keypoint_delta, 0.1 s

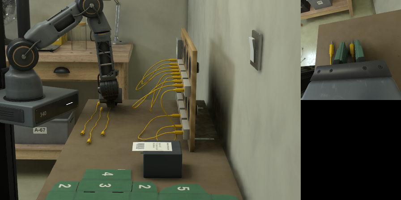R -165 545 2133, -2 51 86, 100 0 2, 23. Base. Camera 568, 0 25 97, 100 -1 0

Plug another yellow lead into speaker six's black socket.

R500502500523500501477500500 B500500500
